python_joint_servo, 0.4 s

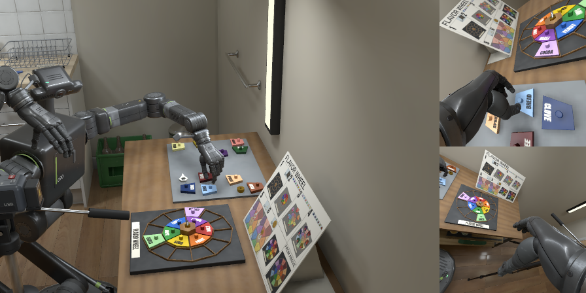R joints 165 64 -80 115 119 -115 58, 266 -274 394, -1 1 -100, 100 0 -1, 96, tips 15 -12 123, 21 106 124, 4 106 125, -13 107 122, -28 104 102. L joints 102 57 -89 97 88 -56 6, 570 234 67, 0 0 -100, -81 58 0, 16, tips 15 -25 124, 15 -69 125, 6 -43 74, -10 -40 66, -21 -39 59. Torso joints 185. Base. Camera 1082 -1360 997, -26 87 -43, 96 28 -1
right.servo_j([2.872, 1.117, -1.405, 1.999, 2.071, -2.014, 1.020])
right.gripper.move(0.096)
right.move_thumb(0.015, -0.012, 0.123)
right.move_index(0.021, 0.106, 0.124)
right.move_middle(0.004, 0.106, 0.125)
right.move_ring(-0.013, 0.107, 0.122)
right.move_little(-0.028, 0.104, 0.102)
left.servo_j([1.776, 0.996, -1.554, 1.700, 1.542, -0.978, 0.102])
left.gripper.move(0.016)
left.move_thumb(0.015, -0.025, 0.124)
left.move_index(0.015, -0.069, 0.125)
left.move_middle(0.006, -0.043, 0.074)
left.move_ring(-0.010, -0.040, 0.066)
left.move_little(-0.021, -0.039, 0.059)
torso.move(0.185)
base.move(0.000, 0.000, 0.000)

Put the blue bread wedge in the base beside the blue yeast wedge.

left.servo_j([1.735, 0.994, -1.565, 1.696, 1.511, -0.944, 0.101])
left.gripper.move(0.011)
left.move_thumb(0.015, -0.029, 0.124)
left.move_index(0.015, -0.064, 0.125)
left.move_little(-0.021, -0.040, 0.060)
